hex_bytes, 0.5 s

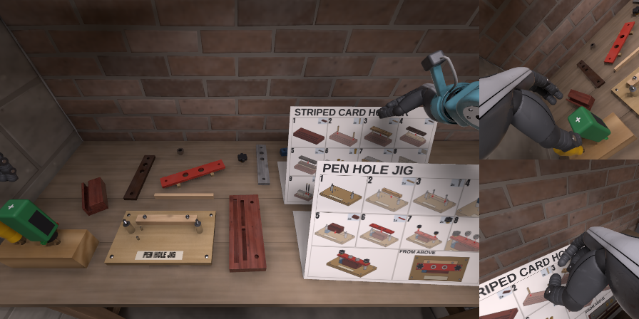R 332 270 435, -45 71 54, 77 0 64, 7, tips 17 31 107, 18 63 108, 6 43 74. L -444 310 229, 0 100 0, -1 -1 -100, 64, tips 15 -7 124, 21 -86 126, 4 -86 125. Base. Head 0 45. Camera 1443, 0 70 71, 100 0 0

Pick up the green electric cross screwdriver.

800800800800800800EC18008008008008008008008008008157EAA8E7FF7E581F6A17FF7CE802801836800801835801800800800800800
